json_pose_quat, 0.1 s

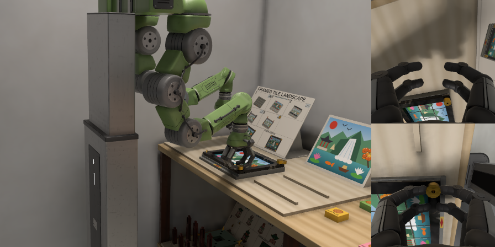R 357 -110 44, 0 0 -100, -100 0 0, 20, tips 19 -17 130, 18 19 130, -18 12 128, -18 -12 128. L 536 280 95, 0 0 -100, 97 -26 0, 38, tips 19 27 131, 18 -27 131, -18 -26 130, -18 27 130. Base. Camera -560 -1414 581, 45 86 -22, 89 -46 3
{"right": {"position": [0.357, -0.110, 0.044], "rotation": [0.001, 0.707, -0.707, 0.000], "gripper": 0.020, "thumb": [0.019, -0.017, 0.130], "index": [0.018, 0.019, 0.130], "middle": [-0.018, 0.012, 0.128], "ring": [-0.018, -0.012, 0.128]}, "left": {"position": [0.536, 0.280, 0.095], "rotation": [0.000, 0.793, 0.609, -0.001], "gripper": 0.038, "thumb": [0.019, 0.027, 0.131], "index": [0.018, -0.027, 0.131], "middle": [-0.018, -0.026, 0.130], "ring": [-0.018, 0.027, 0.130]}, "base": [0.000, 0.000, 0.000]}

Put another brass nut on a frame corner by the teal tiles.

{"right": {"position": [0.357, -0.111, 0.044], "gripper": 0.005, "thumb": [0.019, -0.011, 0.128], "index": [0.019, 0.009, 0.127], "middle": [-0.018, 0.010, 0.127], "ring": [-0.018, -0.010, 0.127]}, "left": {"position": [0.536, 0.280, 0.094]}}
